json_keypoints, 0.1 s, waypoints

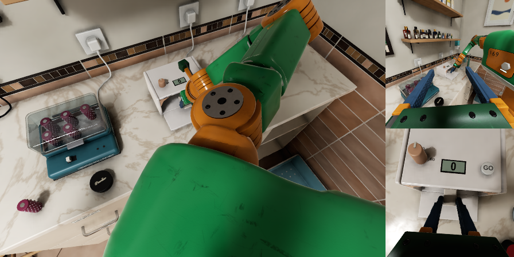R 224 -436 852, 32 -30 -90, -71 -71 -2, 33. L 348 82 1152, -16 -98 -7, -98 15 13, 80. Camera 73 -62 1399, 16 -45 -88, -94 -33 0
{"right": {"points": [185.1, -399.3, 959.9, 242.5, -417.0, 852.7, 205.3, -454.3, 851.9]}, "left": {"points": [367.0, 200.0, 1160.7, 298.8, 89.3, 1158.6, 396.9, 74.4, 1145.8]}}

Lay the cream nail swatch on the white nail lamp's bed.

{"right": {"points": [210.5, -424.8, 939.6, 265.0, -446.5, 832.8, 234.4, -477.1, 832.1]}, "left": {"points": [367.4, 199.9, 1160.6, 299.1, 89.3, 1158.5, 397.1, 74.2, 1145.8]}}
